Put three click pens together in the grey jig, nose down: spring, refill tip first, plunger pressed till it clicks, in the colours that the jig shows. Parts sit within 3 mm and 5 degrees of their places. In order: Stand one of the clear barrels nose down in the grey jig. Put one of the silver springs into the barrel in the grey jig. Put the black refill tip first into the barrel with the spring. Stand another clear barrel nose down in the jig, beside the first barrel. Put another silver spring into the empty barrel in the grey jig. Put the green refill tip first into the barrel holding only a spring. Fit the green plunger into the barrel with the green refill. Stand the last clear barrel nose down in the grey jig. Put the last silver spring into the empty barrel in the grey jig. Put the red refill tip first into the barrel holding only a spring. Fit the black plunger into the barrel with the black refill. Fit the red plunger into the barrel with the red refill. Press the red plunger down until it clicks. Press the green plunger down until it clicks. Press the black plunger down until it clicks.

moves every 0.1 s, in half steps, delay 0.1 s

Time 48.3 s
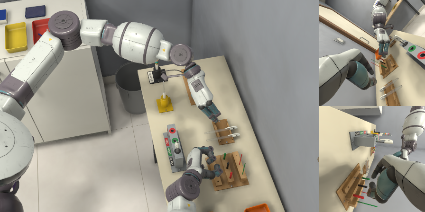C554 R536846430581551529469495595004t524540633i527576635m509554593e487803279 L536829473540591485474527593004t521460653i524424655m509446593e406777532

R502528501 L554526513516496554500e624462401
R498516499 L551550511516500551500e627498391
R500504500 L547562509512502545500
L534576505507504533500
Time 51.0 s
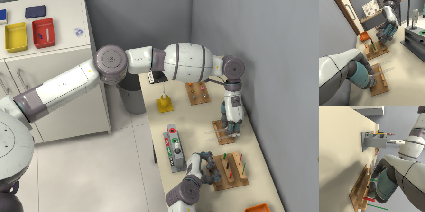C554 R536852430581551529469495595004t524540633i527576635m509554593e487805279 L549857477488599497469499595000t522456654i524427656m509446593e442788499

Lt500494500i500501500
Lt500498499i501505499
Lt500498498i501505498m500500498
Lm500500496
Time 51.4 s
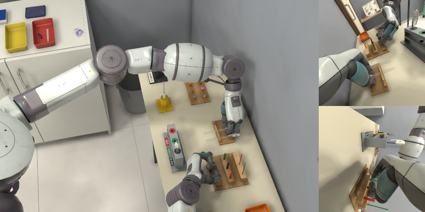C554 R536852430581551529469495595004t524540633i527576635m509554593e487805279 L549857477488599497469499595000t521454653i524428656m509446593e442788499

Lt500498499
Lm500500497
hold
hold
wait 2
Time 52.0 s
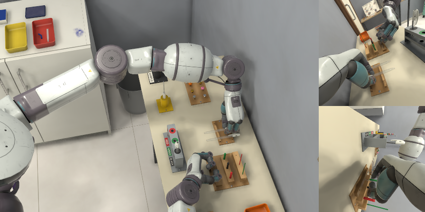C554 R537852430581551529469495595004t524540633i527576635m509554593e487805279 L549857477488599497469499595000t521455653i524428655m509446588e442788499

hold
L499494502
L499484502
L497468501500502496500
L494452499500502487500
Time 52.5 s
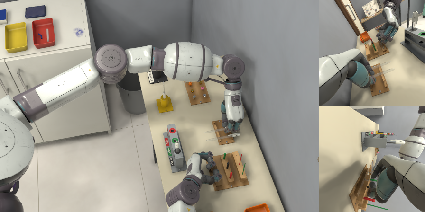C554 R537852430581551529469495595004t524540633i527576635m509554593e487805279 L549854477489599497469500595000t521454653i525431655m509446588e441786500

L488432498499504477500
L480410499498508465500
L471404496497510455500t500500501i500500501m500500505e404440589
L454408489497512446500t500498501i500502501e384452601
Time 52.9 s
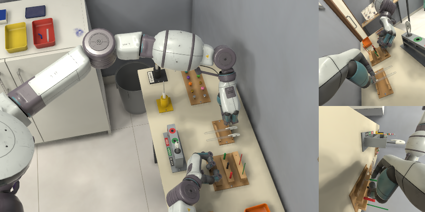C554 R537852430581551529469495595004t524540633i527576635m509554593e487805279 L547840477507600497473505596000t522453653i525432654m509446588e432778510

L435426481496512444500t500497501i500503501
L422446476497514442500t500499500i500502500
L415464473497514442500t500497499i500504499m500500498
L439480479497510460500t500496499i500504499m500500497
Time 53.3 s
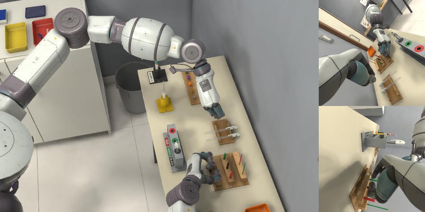C554 R536852430581551529469495595004t524540633i527576635m509554593e487805279 L533825472550587494488514598000t521452654i525434655m509446593e400773535

Lm500500496
hold
hold
Li500502499m500500501
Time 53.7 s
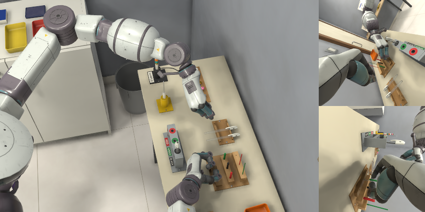C554 R537852430581551529469495595004t524540633i527576635m509554593e487805279 L530824470556583492491516598000t521451654i525434655m509446589e395775538

Lm500500502
hold
Lt500496499i500499500m500500502
Lt500497499
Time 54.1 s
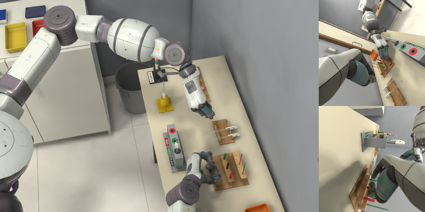C554 R536852430581551529469495595004t524540633i527576635m509554593e487805279 L530824471556583491491516598000t521452654i525436655m509446591e396775538

Li500498501m500500502
hold
hold
Lt500496499i500500499
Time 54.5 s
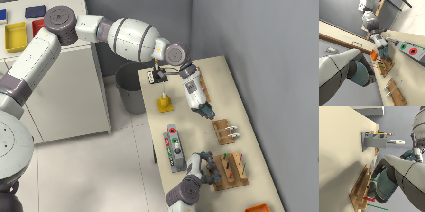C554 R536852430581551529469495595004t524540633i527576635m509554593e487805279 L530824471556583491491516598000t521452654i525435655m509446593e396775538

hold
Lt500497499m500500499
Lt500497499i500498500
Lt500497499m499500500
Lt500497499m500500501
Lm500500501
hold
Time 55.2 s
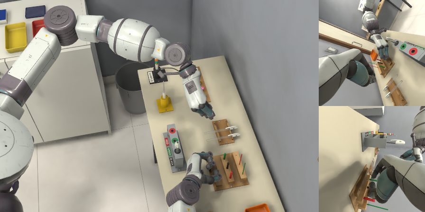C554 R536852430581551529469495595004t524540633i527576635m509554593e487805279 L530824471556583491491516598000t521453654i526437655m509446593e396775538

hold
hold
hold
hold
hold
Lt500497499
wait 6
Li500497501
Lt500497499m500500499
hold
Lt500496499i500501499m500500498
L502502501t500497499
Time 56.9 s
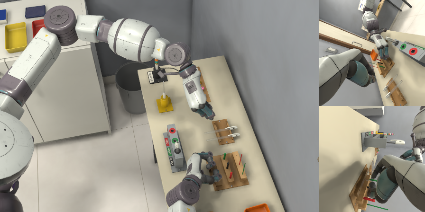C554 R536852430581551529469495595004t524540633i527576635m509554593e487805279 L530824471556583491491516598000t521452653i526433656m509446592e396775538

L506506501501498507500t500502499i499496500m500500499
L516514504500496516500t500507500i499492500m500500501
L528526506501494528500t500509500i498486501m500500502
L537540511501492537500i499488500
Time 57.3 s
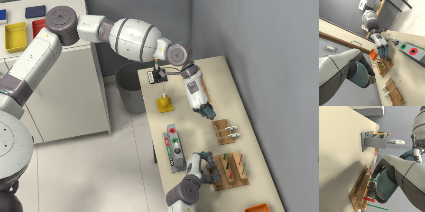C554 R536852430581551529469496595004t524540633i527576635m509554593e487805279 L532826471550586492488515598000t521456653i525432656m509446592e401774534

L544548512502490542500t500503500i499493500
L546550516503490545500t501500500i500499500
L547550514502490547500
L547552514502490547500
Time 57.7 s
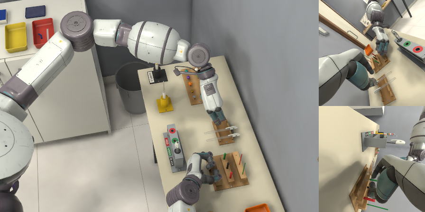C554 R537852430581551529469496595004t524540633i527576635m509554593e487805279 L539835474526596495479511597006t521461653i524423655m509446593e415773526

L547554514503490545500
L542554511503490538500t500499500i499501499
L528550506502492526500
L516548504503496515500
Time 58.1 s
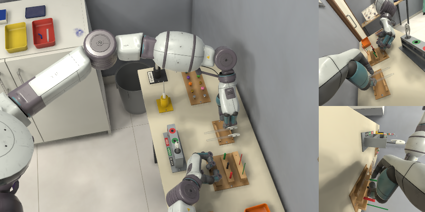C554 R537852430581551529469495595004t524540633i527576635m509554593e487805279 L547847477493600496470502595005t521460653i524424655m509446593e438782504

L507540504
L504532502
L502528501
L502520501
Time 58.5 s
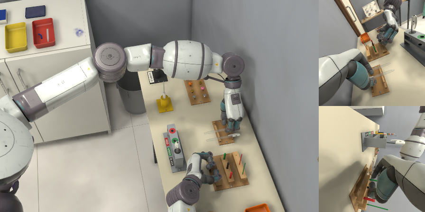C554 R536852430581551529469495595004t524540633i527576635m509554593e487805279 L548854477489599497469500595004t521460653i524424655m509446593e441787500

L502510501
L500502500
hold
hold
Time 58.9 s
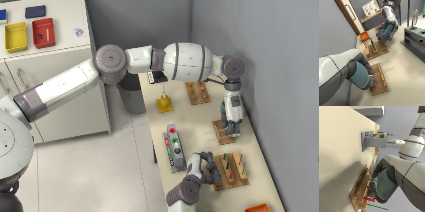C554 R537852430581551529469495595004t524540633i527576635m509554593e487805279 L549857477489599497469499595004t521460653i524424655m509446593e441787500

Lt500498500i500502500
L501502498t500495500i500504500
hold
Lt500496500i501504500
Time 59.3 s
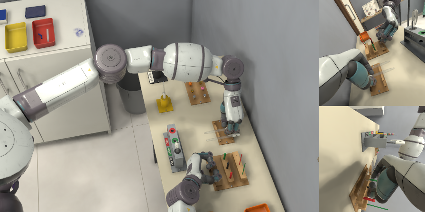C554 R537852430581551529469495595004t524540633i527576635m509554593e487805279 L549857477489599497469499595002t521458653i524426655m509446593e441787500

Lt500498500i500499500
Lt500497499i500503499m500500499
Li500503499m500500496
Li500505499
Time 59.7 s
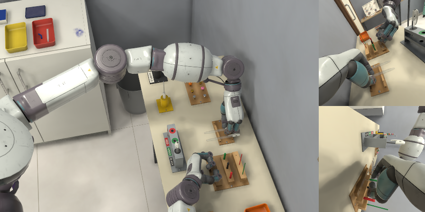C554 R536852430581551529469495595004t524540633i527576635m509554593e487805279 L549857477489599497469499595000t521455653i524427655m509445592e441787500

Lm500500496
Lm500500496
Lt500497499
Li500503499
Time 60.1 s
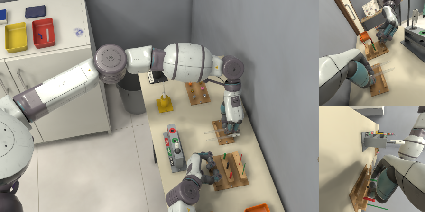C554 R537852430581551529469495595004t524540633i527576635m509554593e487805279 L549857477489599497469499595000t521455653i524428655m509445587e441787500

L500496500
L500494500
L500492500
L500486500
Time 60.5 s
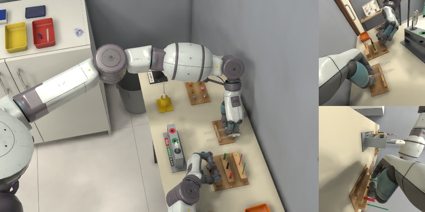C554 R537852430581551529469495595004t524540633i527576635m509554593e487805279 L549856477489599497469499595000t521455653i524428655m509445586e441787500

L499476502499500497500
L496458500499502488500
L488440501500504479500e456452552
L480416499499508468500e434442572
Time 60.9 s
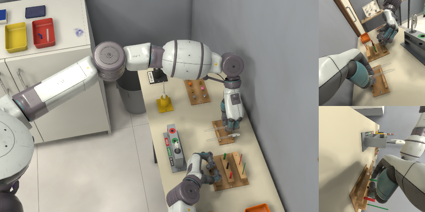C554 R537852430581551529469495595004t524540633i527576635m509554593e487805279 L548850477494600497470501595000t521455653i524428655m509445586e437781506

L472404497498510458500e413442585
L457408491498512449500
L442422485498512444500
L427442479496512444500
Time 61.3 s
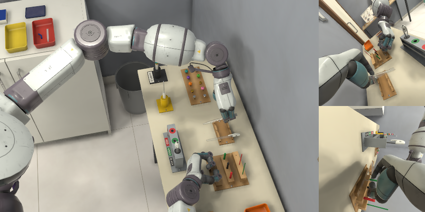C554 R537852430581551529469495595004t524540633i527576635m509554593e487805279 L544834476519598497477508597000t521455653i524428655m509445586e422772519

L417458473494514443500
L410472470494514443500
L408480469497514442500
L408482469497514442500
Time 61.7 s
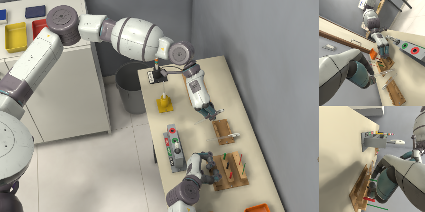C554 R536852430581551529469495595004t524540633i527576635m509554593e487805279 L530823470556583492490516598000t521455653i524428655m509445586e395775538

L409484467497514442500
L411486468496514444500
L414486470496514444500e395584527
L423488475498512449500e409576517
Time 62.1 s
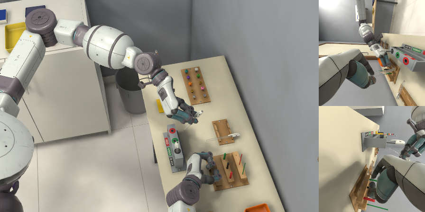C554 R536852430581551529469495595004t524540633i527576635m509554593e487805279 L510818463585550484508517598000t521455653i524428655m509445586e366792549

L435494477497510455500e427570509
L451508478497510462500e446570503
L462522482497508467500e461572497
L475528487498506474500t501497499
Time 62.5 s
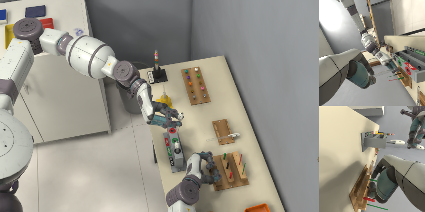C554 R536852430581551529469495595004t524540633i527576635m509554593e487805279 L498816458595522478519514597000t521455653i524428655m509445586e354805550

L484526491499504481500
L494516494
hold
hold
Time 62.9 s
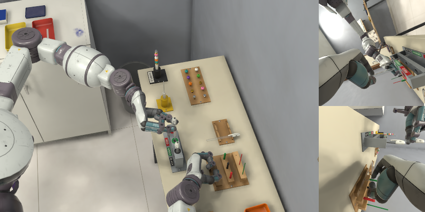C554 R536852430581551529469495595004t524540633i527576635m509554593e487805279 L495819456596512476523512597000t521455653i524428655m509445586e351812549

hold
hold
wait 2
R500504500 L498508499502500501500
R500506500 L499514497
